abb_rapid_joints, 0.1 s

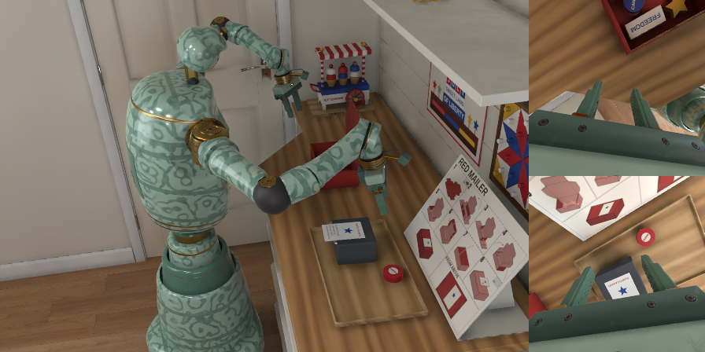R joints 93 78 -71 99 117 -112 84, 494 -490 199, 23 -10 -97, -46 -89 -2, 74. L joints 132 48 -120 120 119 -75 34, 470 184 181, 20 -14 -97, -81 -59 -9, 45. Torso joints 280. Base. Camera -99 -1594 1072, 20 82 -53, 96 -28 -8
T_ROB_R: MoveAbsJ [93.1,78.3,-70.8,99.2,117.4,-112.3,83.7], vmax, fine, tool0;
T_ROB_R: g_MoveTo 74.1;
T_ROB_L: MoveAbsJ [131.8,47.8,-119.8,120.2,118.7,-74.7,34.1], vmax, fine, tool0;
T_ROB_L: g_MoveTo 44.5;
Set_torso [280.2];
Set_base [0.0,0.0,0.0];

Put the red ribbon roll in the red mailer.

T_ROB_R: MoveAbsJ [86.5,82.3,-71.3,95.4,111.0,-100.8,71.8], vmax, fine, tool0;
T_ROB_L: MoveAbsJ [131.8,47.7,-119.8,120.2,118.7,-74.7,34.1], vmax, fine, tool0;
Set_base [0.1,-0.1,0.0];
